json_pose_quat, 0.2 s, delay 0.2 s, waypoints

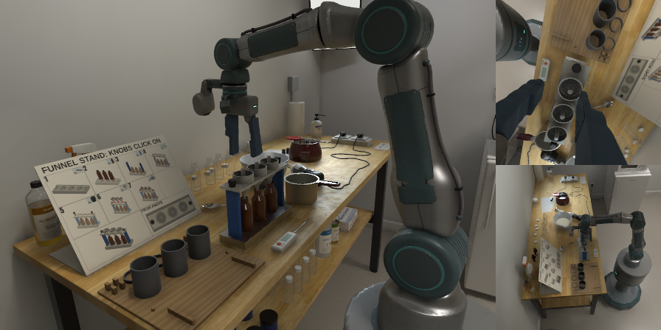R 511 -89 266, 6 -3 -100, 100 -4 6, 57. Base. Camera 29 628 484, 50 -81 -29, -86 -52 -4
{"arm": {"position": [0.511, -0.089, 0.266], "rotation": [0.034, 0.723, 0.690, 0.010], "gripper": 0.057}, "base": [0.000, 0.000, 0.000]}

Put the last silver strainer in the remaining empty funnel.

{"arm": {"position": [0.530, -0.033, 0.287], "rotation": [0.028, 0.722, 0.691, 0.013], "gripper": 0.090}, "base": [0.000, 0.001, 0.000]}
